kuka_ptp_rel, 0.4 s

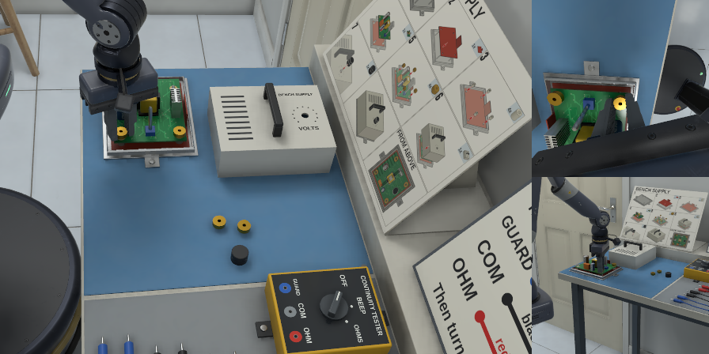R joints 7 26 105 0 49 -134, 424 -41 38, 0 0 -100, -80 -61 0, 18. Torso joints 460. Base. Camera 654 -848 886, 1 67 -74, 98 12 13

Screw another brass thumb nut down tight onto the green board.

PTP_REL {A1 -0.50, A2 -0.08, A3 0.16, A4 -0.76, A5 -0.17, A6 52.33}
GRIP(0.5)
